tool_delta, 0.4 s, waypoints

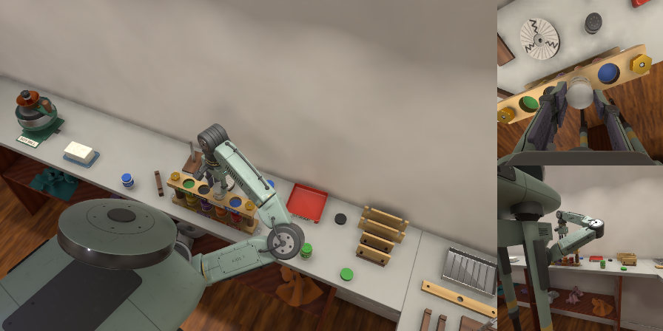R -116 1207 831, 0 100 0, 67 0 -74, 41. Base. Camera 1405, -1 80 60, 100 1 0

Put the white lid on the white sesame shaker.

R500500502500500500494 B500500500
